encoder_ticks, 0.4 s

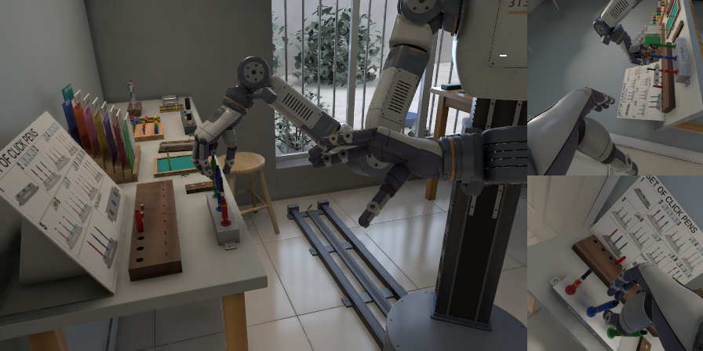R joints 26 9 62 111 -3 -97 -28, 385 -603 131, -1 -1 -100, 77 -63 0, 23, tips 15 28 124, 24 65 125, 6 66 125, -10 40 66, -21 39 59. L joints 53 -6 -61 63 108 -32 -110, 563 -298 208, 48 -71 -52, 51 71 -49, 96, tips 15 12 123, 21 -106 124, 4 -106 125, -13 -107 122, -28 -104 102. Torso joints 716. Base. Camera 1085 -207 453, -85 -35 -39, -36 93 -4
2339,2150,2748,3308,2015,948,1729,23,15,28,124,24,65,125,6,66,125,-10,40,66,-21,39,59,2656,1977,1350,2764,3276,1679,794,96,15,12,123,21,-106,124,4,-106,125,-13,-107,122,-28,-104,102,716,0,0,2048

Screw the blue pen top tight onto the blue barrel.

2269,2341,2740,3113,2424,778,1362,22,15,28,124,24,65,125,6,66,125,-10,40,66,-22,39,59,2655,1977,1349,2764,3275,1680,794,96,15,12,123,21,-106,124,4,-106,125,-13,-107,122,-28,-104,102,717,0,0,2048
